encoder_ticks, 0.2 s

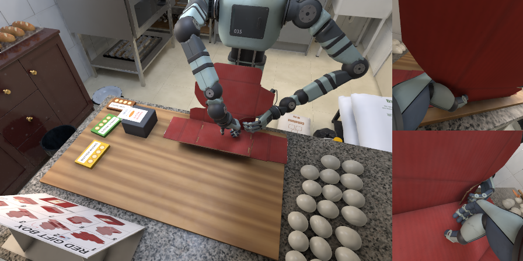R joints 97 -3 37 72 16 -43 -115, 428 12 781, -4 -20 -98, -53 83 -15, 30, tips 13 18 105, 18 60 105, 3 60 105, -11 63 102. L joints 19 60 98 115 -25 0 -67, 364 77 805, 7 -93 -37, -100 -6 -6, 14, tips 14 -28 102, 17 -53 104, 3 -55 104, -11 -62 102. Torso joints 734. Base. Camera 1075 95 1514, -63 -22 -75, -31 95 -2
3149,2010,2466,2869,2228,1558,744,30,13,18,105,18,60,105,3,60,105,-11,63,102,2268,2726,3160,3351,1759,2049,1285,14,14,-28,102,17,-53,104,3,-55,104,-11,-62,102,734,0,0,2048

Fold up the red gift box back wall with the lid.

3134,1998,2456,2849,2236,1554,747,39,13,18,105,18,61,105,1,78,108,-10,60,102,2306,2740,3164,3348,1827,2056,1356,0,13,-43,97,17,-47,102,4,-51,103,-10,-59,101,733,0,0,2048
